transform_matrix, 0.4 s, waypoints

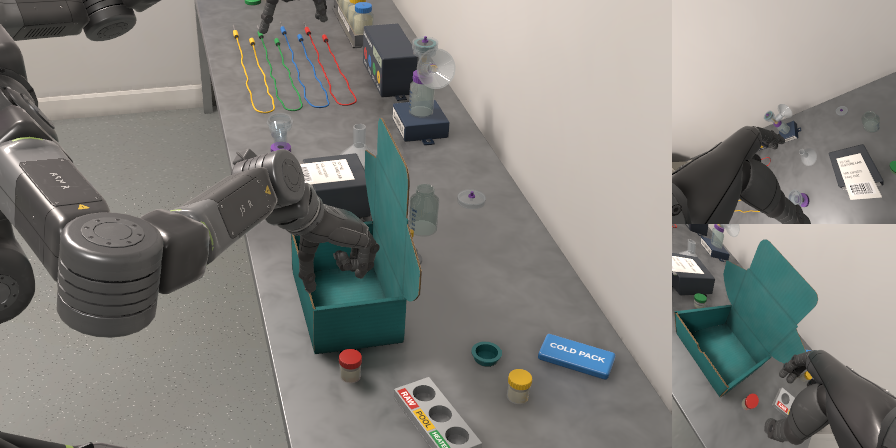R 380 -380 204, 0 0 -100, 100 0 0, 60, tips 15 9 125, 24 84 126, 6 84 125, -10 40 67, -22 39 60. L 603 129 355, 0 0 -100, -100 0 0, 96, tips 15 12 123, 24 -105 124, 6 -106 125, -10 -40 69, -22 -39 63. Base. Camera -165 -1276 1009, 43 70 -57, 85 -52 0
right matrix: 0.000 1.000 0.002 0.380 1.000 0.000 0.001 -0.380 0.001 0.002 -1.000 0.204; gripper: 0.060; thumb: 0.015 0.009 0.125; index: 0.024 0.084 0.126; middle: 0.006 0.084 0.125; ring: -0.010 0.040 0.067; little: -0.022 0.039 0.060
left matrix: 0.002 -1.000 -0.001 0.603 -1.000 -0.002 -0.002 0.129 0.002 0.001 -1.000 0.355; gripper: 0.096; thumb: 0.015 0.012 0.123; index: 0.024 -0.105 0.124; middle: 0.006 -0.106 0.125; ring: -0.010 -0.040 0.069; little: -0.022 -0.039 0.063
base: 0.000 0.000 0.000

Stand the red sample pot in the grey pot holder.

right matrix: 0.001 1.000 0.001 0.385 1.000 -0.001 0.002 -0.382 0.002 0.001 -1.000 0.188; gripper: 0.051; thumb: 0.015 0.014 0.125; index: 0.024 0.082 0.126; middle: 0.006 0.081 0.125; ring: -0.010 0.040 0.066; little: -0.022 0.039 0.059
left index: 0.024 -0.106 0.124; middle: 0.005 -0.106 0.125; ring: -0.010 -0.040 0.067; little: -0.021 -0.039 0.060
